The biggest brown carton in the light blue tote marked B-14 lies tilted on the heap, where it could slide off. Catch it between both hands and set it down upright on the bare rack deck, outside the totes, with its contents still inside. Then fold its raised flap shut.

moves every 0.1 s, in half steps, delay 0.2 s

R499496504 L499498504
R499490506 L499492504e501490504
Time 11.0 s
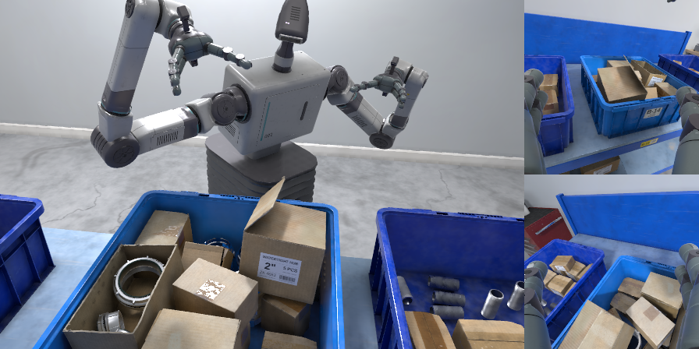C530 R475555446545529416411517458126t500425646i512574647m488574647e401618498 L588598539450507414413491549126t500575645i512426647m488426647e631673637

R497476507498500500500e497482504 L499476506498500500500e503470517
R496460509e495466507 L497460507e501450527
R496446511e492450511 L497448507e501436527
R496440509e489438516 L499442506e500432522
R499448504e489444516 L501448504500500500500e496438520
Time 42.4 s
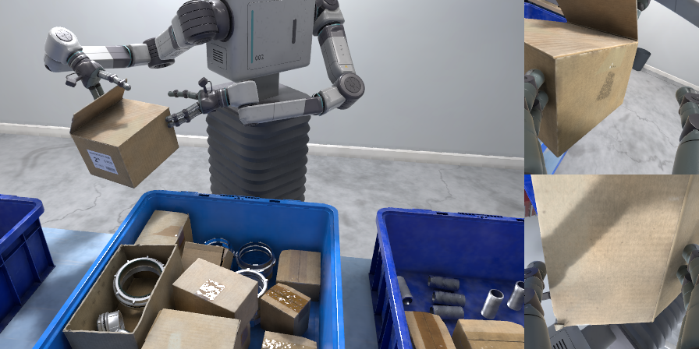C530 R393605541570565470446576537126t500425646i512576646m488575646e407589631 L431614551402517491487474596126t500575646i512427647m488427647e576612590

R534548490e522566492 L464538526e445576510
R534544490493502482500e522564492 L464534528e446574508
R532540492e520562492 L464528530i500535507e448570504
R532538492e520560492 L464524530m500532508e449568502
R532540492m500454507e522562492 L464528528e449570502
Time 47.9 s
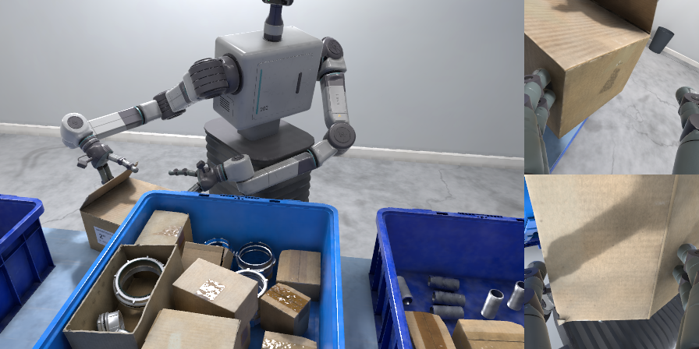C530 R391668529568564465441577525126t500425646i512572647m488571647e414635619 L428680538405527486479473594125t500575646i512432649m488433649e571653579

R525496486i500460506 Li500519505m500512503e468500496
Ri500461506m500464506 Li500518504m500511502
Ri500462506m500465506 L477490514i500517504m500509502
Rm500466506 Li500516504m500508502
Ri500463506 Lm500508502
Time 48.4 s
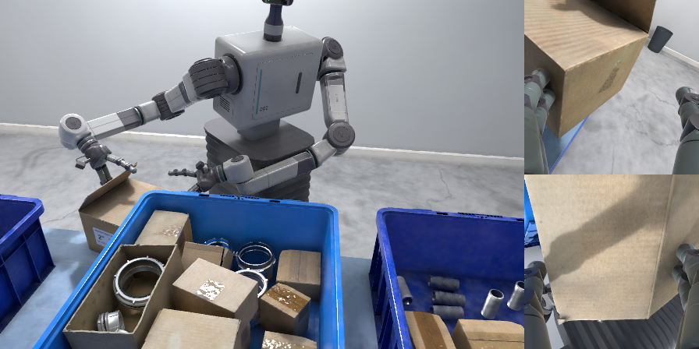C530 R390668528568564464441577525126t500425646i512571648m488571648e413636618 L428680537405527487480473594126t500575646i512431648m488432648e571652579

Rm500467506 Li500516505m500508503
Ri500464506 Li500516505m500507503
Rm500468506 Li500516505m500508503e476492489
Ri500465506m500469506 Li500517505m500509503
Le479486484
Ri500466506m500470506 Lm500509502
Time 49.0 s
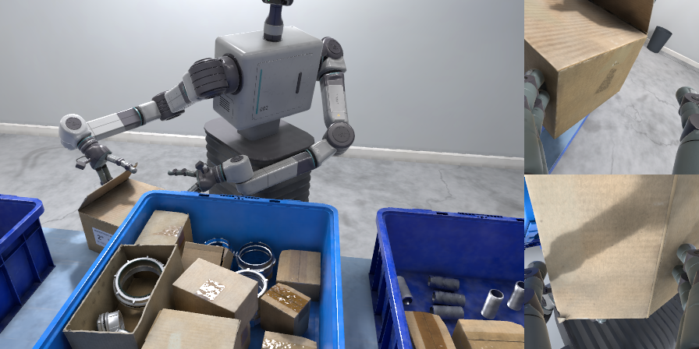C530 R390668528569563464442577525126t500425646i512572648m488571648e413636618 L428679537405527487480473594126t500575645i512427647m488427647e571651578

R525496488
Ri500467506m500471506
R523496488 L482492509499514504500m500509503
R521496488i500468506m500472506
R519496487 L482492507
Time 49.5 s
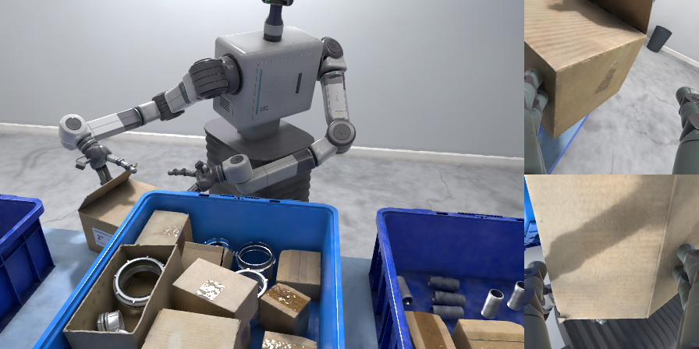C530 R390668528569563464442577525126t500425646i512572647m488571648e413636618 L427679537405527488480473594126t500575645i512425646m488426646e571649576

R519496487m500473506 L484492507501514504500
R517498487i500469506m500474506
R517498487i500470506 L484494509499512506500
R517496487m500475506 L484494507
R516496489i500471506m500475506
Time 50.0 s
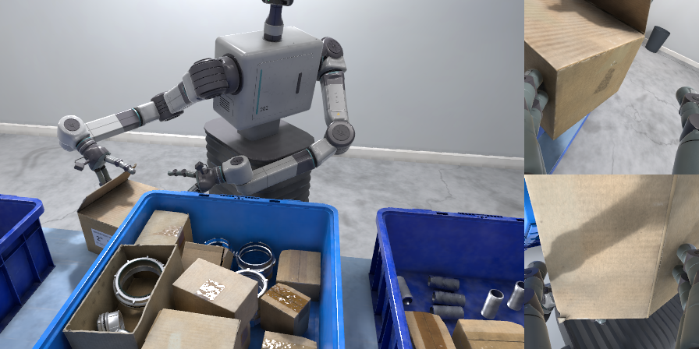C530 R389668527569563464442578525126t500425646i512572648m488571648e412636617 L427680537404526489482473595126t500575645i512426646m488426646e571650576

R516496489m500476506 L486492508m500508503
R517496487i500472506
R517494487m500477505 Lm500508503
R515494487i500473506
R515494487494496491500m500477505 Lm500507503
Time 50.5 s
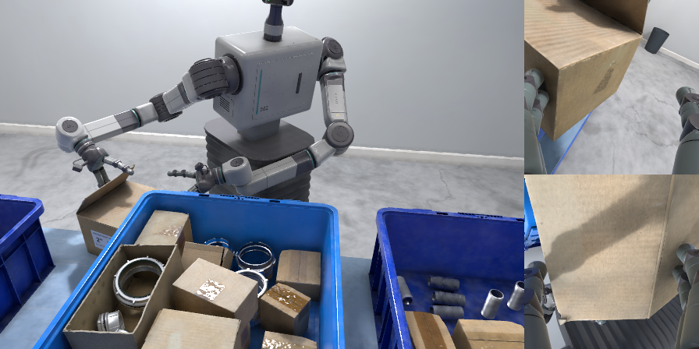C530 R388668525570562464443578525126t500425646i512572647m488572648e411636616 L427680536404525489482474595126t500575645i512426647m488427647e570651578

R515494485494494491500i500474506m500478505
R513494484496492491500
R513496484495490493500i500474506 Lm500506502
R511496484495490493500 Lm500505502
R511494484496490491500i500475506m500478506 Li500516504
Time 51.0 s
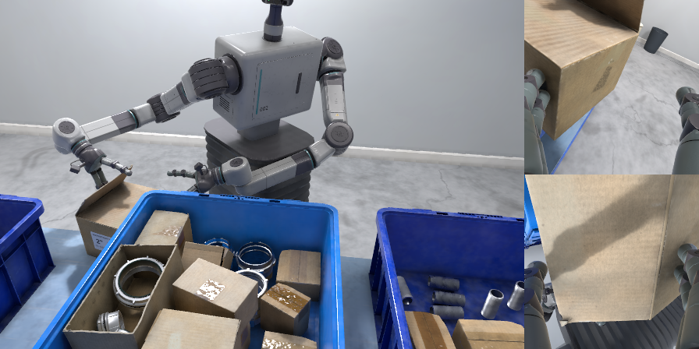C530 R387668524571562466443579523126t500425646i512572647m488573647e409636614 L426680536404525490483474595126t500575645i512427647m488428648e570651578

R511494484496490491500m500479505 Li500515504m500504501
R511494484496490491500 Li500514504m500503501
R513496484495490493500i500476505m500479505 Li500513504m500501500
R513496486493490493500m500480505 Li500512504
R514494489i500477505 L497494506500506502500i500512503m500499499
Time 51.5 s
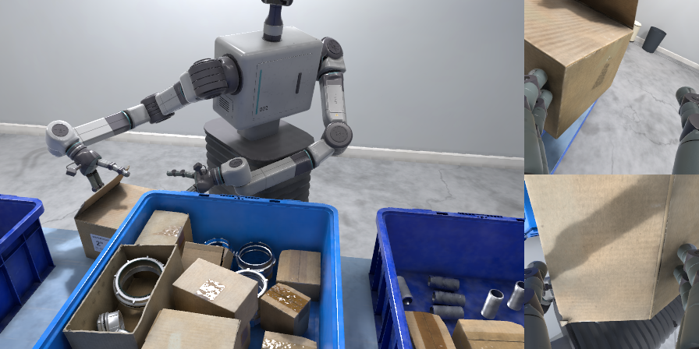C530 R386668522573562471441579520126t500425646i512572647m488572647e405635610 L426680537404525491484473595126t500575645i512429648m488430648e569651578

R514494489m500481505 Li500511503
R516494491495496493500i500478506 Lm500497499
Rm500481505 Li500510503m500497499
Ri500479505m500482505 Li500509503
hold
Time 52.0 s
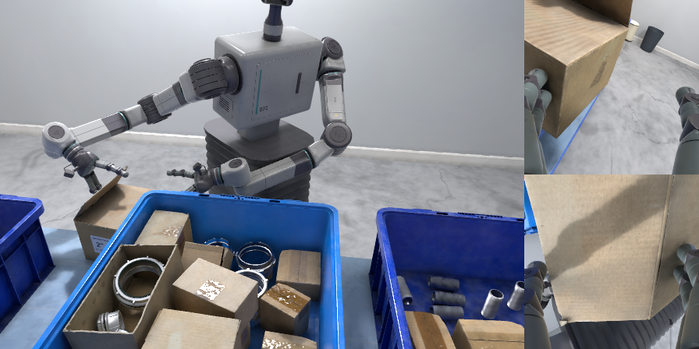C530 R385668521574562474441579517126t500425646i512572647m488572647e403635608 L425680537403525492486473595126t500575646i512429648m488428647e569651578

Ri500479505m500482505 Li500508503
Lm500499500
R516496493i500480506m500483505 Li500508502
R514496492 L500494502i500508502
R512496492i500480505 L502494502i500507502
R509496494i500481505 Le493506507
R507496493 L504494503i500506502
R507494493m500485504 L504496501i500505502
R505494495i500484504m500486504 Le495506507
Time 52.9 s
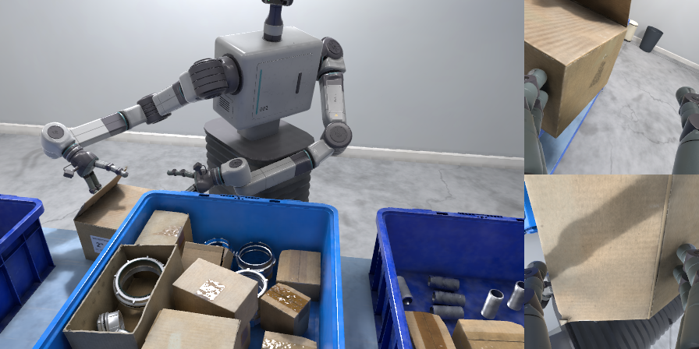C530 R384668521575561474441579517126t500425646i512571648m488572648e402635608 L426679537403524493486473595126t500575645i512429647m488426647e569652578

R505494495 L504496499i500503501
R503494496i500486504m500488503 L506496499i500502501
R502494498m500489503 L506496499i500501500e497506506
R500494500i500489503m500490503 L506494499502498500500i500499500e497508507
R495494507497498495500i500491503m500492502 L509492498506496501500i500496499
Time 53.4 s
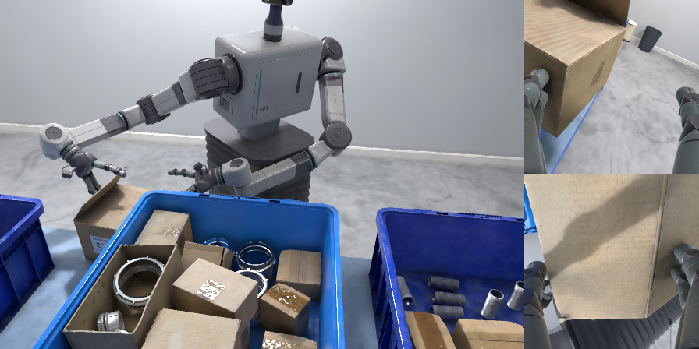C530 R383668521575560474442580516126t500425646i512569648m488570648e402635607 L426679537403524494487473596126t500575645i512431648m488426647e569653579

R489492514497500495500i500493502m500494502 L511488496510496500500i500495498
R485494524497502493500i500496501m500498501 L513486494512494500500
R484496531495502493500i500501499m500505498 L517482497514494501500e516492493
R485498544494504489500i500510497m500510497 L528480501512494500500e529492495
R493496558493506484500i500511497m500509497 L544476506510496500500
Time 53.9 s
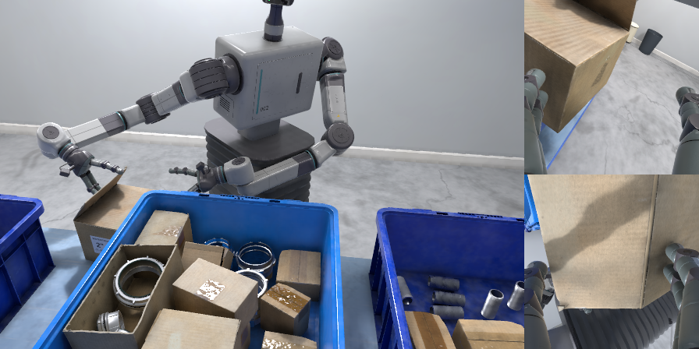C530 R381668523577558473444582515120t500425646i512562651m488563650e402634607 L428677536403524492484467593126t500575645i512427647m488426647e570653579

R499496569494508480500i500509497m500506498e520490532 L557472511510498502500
R506494574492510476500e524490535 L566468515507500503500
R515496568491510474500e531502530 L570468518507502503500
R528498554489510473500e539512528 L570468516507502503500
R544500537489510473500e544516527 L568470515506500503500
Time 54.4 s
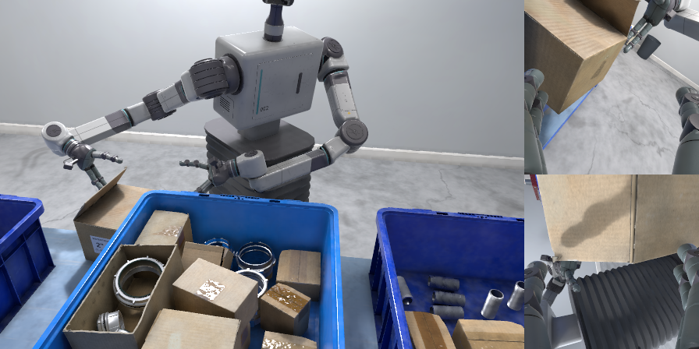C530 R379667538583543465458590513126t500425645i512573647m488573647e407633614 L440671537403524491481458589126t500575645i512426646m488426647e584649579

R557500519491510474500 L568468515506500503500
R565498500492508476500 L566468515506500501500
R572498485492508480500e546512523 L564470514504500501500
R571498479493506482500e540502524 L561472514504500501500
R572498477493506482500e543508519 L561472514504500501500
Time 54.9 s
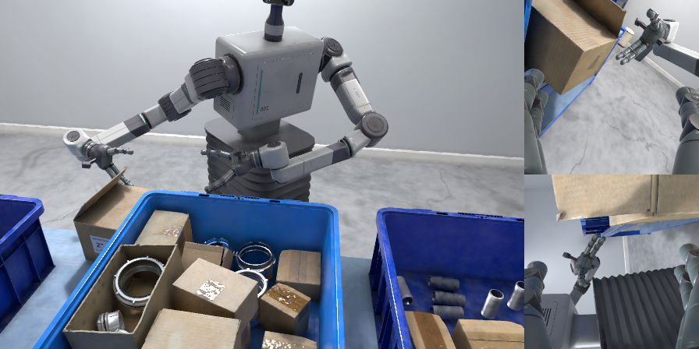C530 R392667546587520454481598507126t500425645i512574647m488573647e420638621 L458663541403523493482452586126t500575645i512426646m488426647e601644583

R556496476494506487500e533510510 L555474513504500501500
R544498474496504491500e515498509 L549476509
R524498472499502496500e498496502 L539482510502498500500
R506498467e485502491 L531484508
R495498464e477508481 L525488509502500500500
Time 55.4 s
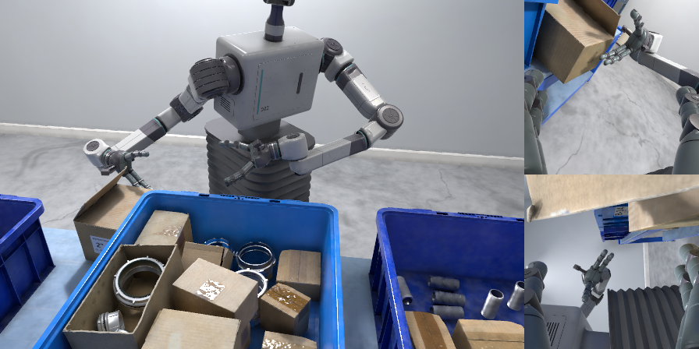C530 R408666538586506449495600503126t500425645i512574647m488573647e428639626 L474657544403523493482450584126t500575645i512426646m488426647e616638590

R487498463 L521488506
R483496460 L520488504502500500500
R482498458498500500500 L520490504
R482498458 L520490504
R482498458 L519490506
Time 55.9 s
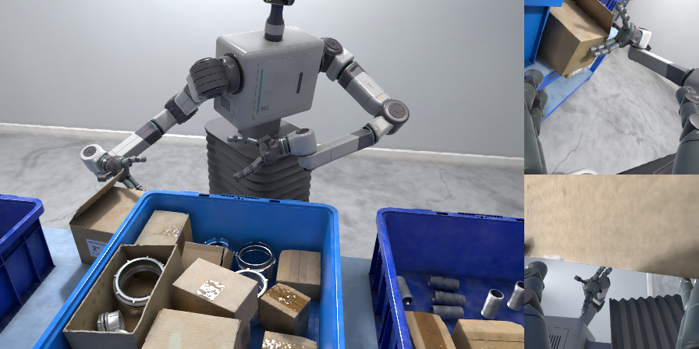C530 R406667530586506449496600503126t500425645i512574647m488573647e423641622 L480654545403523492481448584126t500575645i512426646m488426647e620637593

R481498460 L517490505502500502500
R483498460i500501500 L517490505
R484498466 L515492505
R487496471 L511494504
R489496482 L506496503
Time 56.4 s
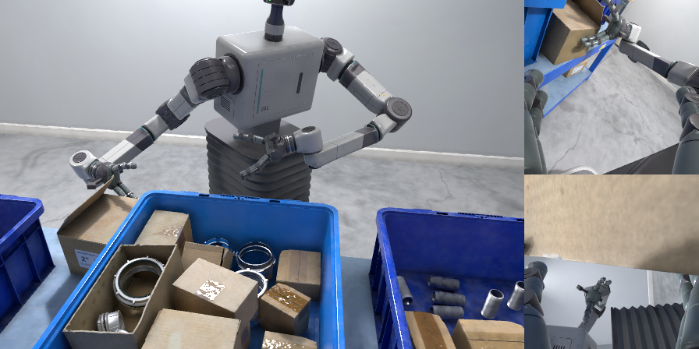C530 R401667518586505449496600503126t500425645i512573647m488573647e415644613 L485652546403522492481447583126t500575645i512426646m488426647e624636598

R493496493
R490492508498502502500i500501499 L502496502
R483488523499502504500
R466480530504504509500
R446472528508508512500i500499500
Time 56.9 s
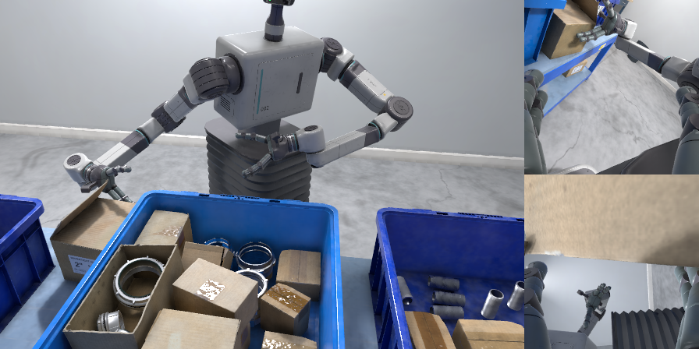C530 R399666515586505449496600503126t500425645i512574647m488573647e414644611 L486651546403522492481447583126t500575645i512426646m488426647e624636598

R426464526511512516500i500499500e478470508
R414460522515512519500
R417458508514512521500
R425452496514512521500
R448450474513508519500
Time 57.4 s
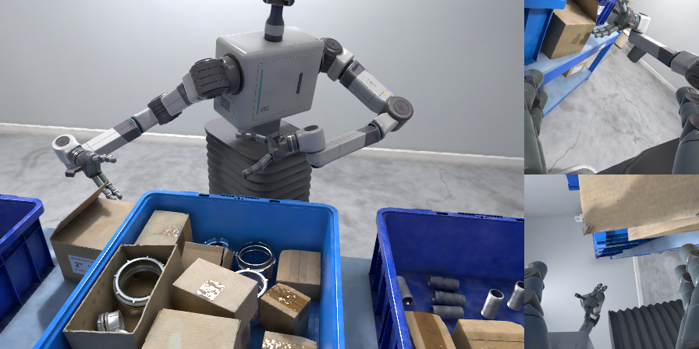C530 R384660521580519443485598512126t500425645i512573646m488573647e409636614 L487651546403522492481447583126t500575645i512426646m488426647e625636598

R473444450511504516500e466480475
R492442433510502514500e470496466
R502442427508502514500e473508458
R504452438506502511500e477510459
R504464456505502507500
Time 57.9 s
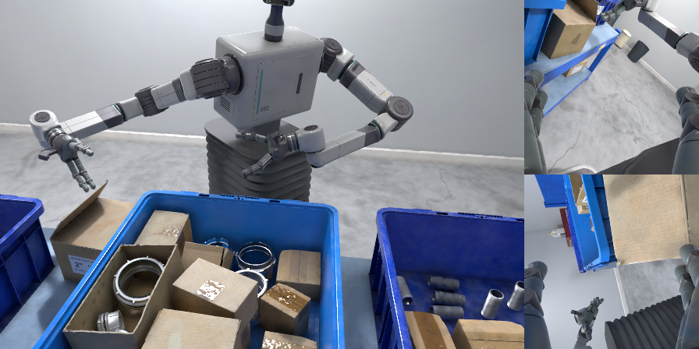C530 R372647512572538442470592524126t500425645i512573646m488573647e399628609 L487651546403522492481447583126t500575645i512426646m488426647e625636598

R502480478
R501490494500500502500
hold
hold
R502498490504500503500
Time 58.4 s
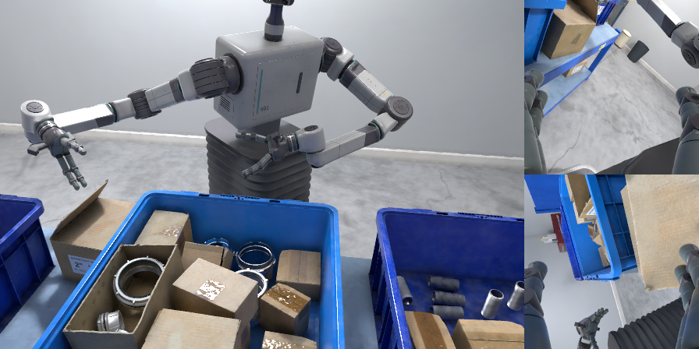C530 R372640501569545443465589528126t500425645i512573646m488573647e395629603 L487651546403522492482447583126t500575645i512426646m488426647e624636598

R505498473507500505500e488506475
R508502449510500510500e482510458
R511506433513500515500e473502448
R520510430519500518500e472498444
R528516438523500521500e477496451
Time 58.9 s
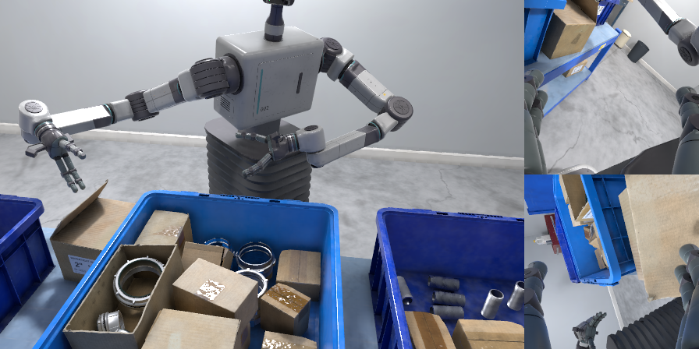C530 R373641496567550445462587532126t500425645i512573646m488573647e393630598 L487651546403522492481447583126t500575645i512426646m488426647e625636598

R533522455523502521500e485500462
R538528473524504521500e493504474
R541528479523504521500e494500480
R538526481521504520500e494500480
R533530486521506520500e496506479
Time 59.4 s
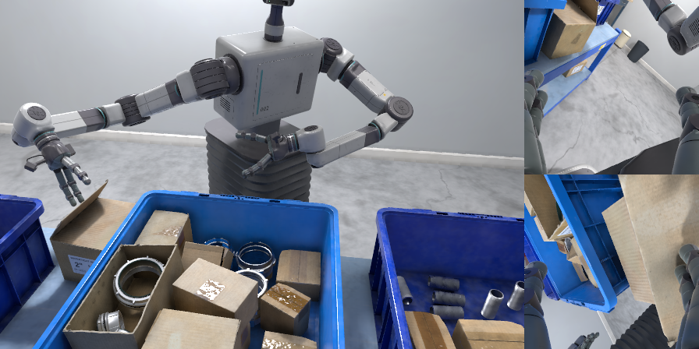C530 R379647481556570457448571548126t500425645i512573646m488573647e388630588 L487652546403522493482447583126t500575645i512426646m488426647e625636598

R531530486519506520500e495502483
R529532485518506522500e490490486
R525534488518508522500e492494480
R522534490516508521500e498508479
R518532491513508519500e498506479
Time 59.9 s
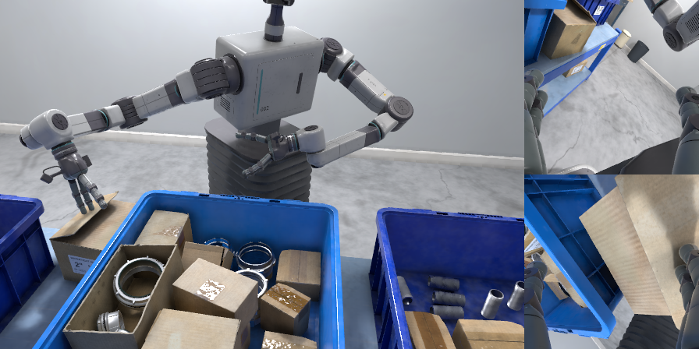C530 R388657476537588470439547563126t500425645i512573646m488574647e386629582 L487651546403522492482447583126t500575645i512426646m488426647e625636598

R511530494511508516500e495498483
R509526496507508516500e494492489
R507516497504508513500
R504506501499508506500i500500501
R501486504492506500500
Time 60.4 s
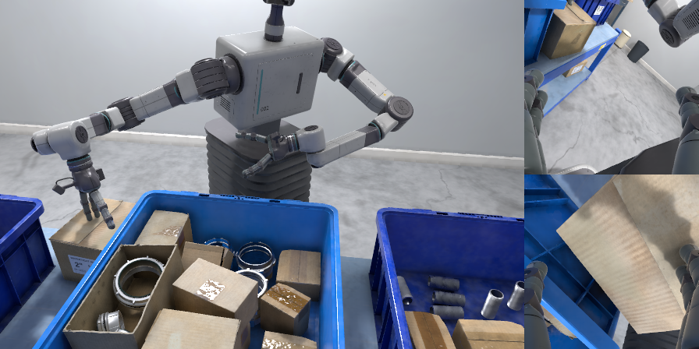C530 R392665474520596478437530572126t500425645i512574646m488575646e384628578 L487651546403522492482447583126t500575645i512426646m488426647e625636598

R498462512486506499500
R492440523484506499500
R487430536486504499500
R482424550490504500500 L501498504
R477424557494504501500
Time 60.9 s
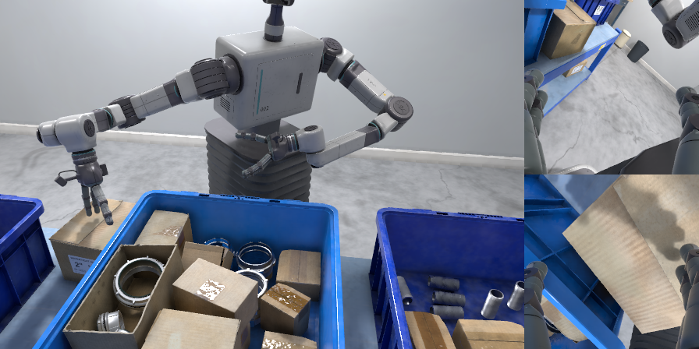C530 R391657476516594470440533573126t500425645i512574647m488574647e386628585 L487651546403522493482447583126t500575645i512426646m488426647e625636598

R476424561494504501500
R479430555494502501500
R483446544496502501500
R488464528
R495482513
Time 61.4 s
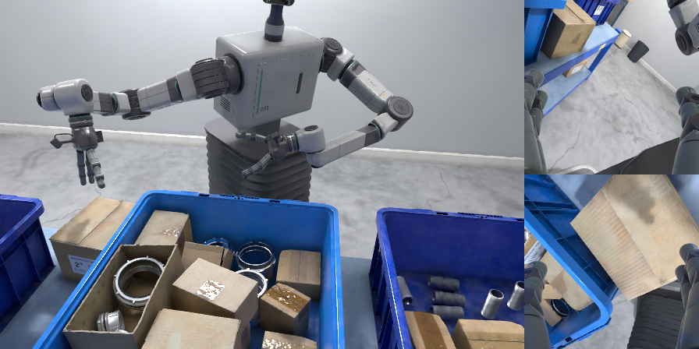C530 R385639490514592463442538572126t500425645i512574647m488574647e389625595 L487651546403522492482447583126t500575645i512426646m488426647e625636598

hold
hold
hold
R501498504500500502500
hold
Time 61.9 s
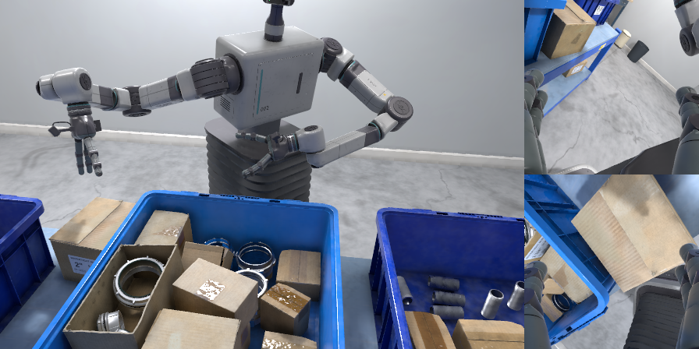C530 R384636492514592463442538573126t500425645i512574647m488574647e389624596 L487651546403522493482447583126t500575645i512426646m488426647e625636598

hold
hold
hold
hold
hold
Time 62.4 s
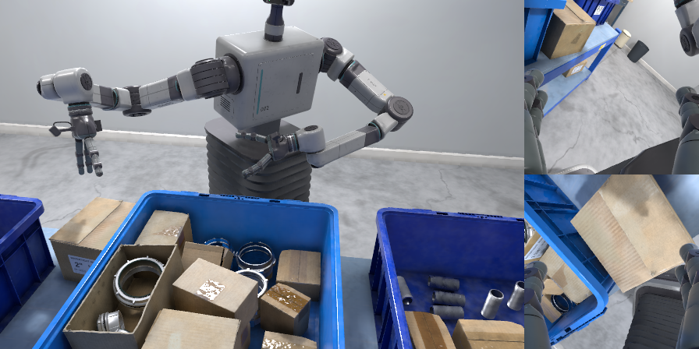C530 R384636492513592463442537573126t500425645i512574647m488574647e389624596 L487651546403522492482447583126t500575645i512426646m488426647e625636598

hold
hold
hold
hold
hold
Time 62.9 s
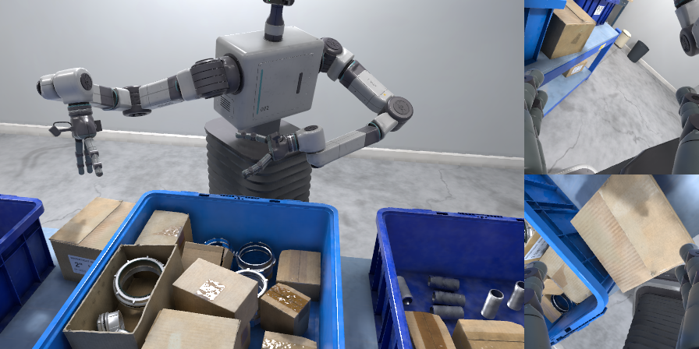C530 R384636492513592463442537573126t500425645i512574647m488574647e389624596 L487651546403522492482447583126t500575645i512426646m488426647e625636598

done
